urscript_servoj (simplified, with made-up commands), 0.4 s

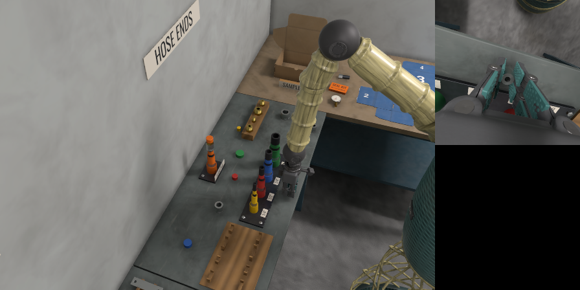R joints 129 2 1 123 -16 -6 23, 577 -223 33, -1 1 -100, 14 99 0, 18. Torso joints 713. Base. Camera 555 838 1388, 20 -66 -72, -97 -25 -4
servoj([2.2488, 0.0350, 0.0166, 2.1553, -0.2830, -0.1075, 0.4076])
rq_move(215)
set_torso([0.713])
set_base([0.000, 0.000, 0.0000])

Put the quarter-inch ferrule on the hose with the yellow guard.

servoj([2.3890, 0.0463, 0.0576, 2.1559, -0.2739, -0.2533, 0.4194])
rq_move(255)
set_base([0.000, 0.000, 0.0001])
